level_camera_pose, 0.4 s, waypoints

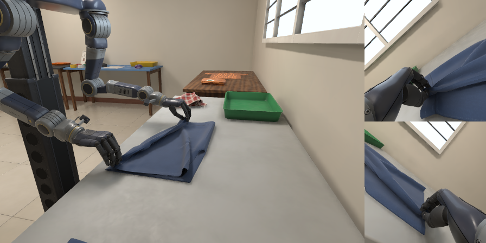R -218 354 607, 51 85 -12, 83 -52 -19, 0, tips 13 46 122, 23 52 126, 3 54 126, -12 48 121, -28 49 109. L 12 350 982, 51 85 -13, -83 53 19, 0, tips 15 -45 121, 24 -57 126, 4 -57 126, -12 -49 121, -28 -51 109. Base. Camera 386, 0 35 94, 100 1 0
R445589402551585488583448481000t500500500i500500500m500500500r500500500l500500500 L503588496551585487417553519000t500500500i500500500m500500500r500500500l500500500 B500500500

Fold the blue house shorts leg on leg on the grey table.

Rt507527485i496481491m502487494r500501500l500501500 L503588496551585488417553518000t505474485i496522490m501512494r500499500l500499500
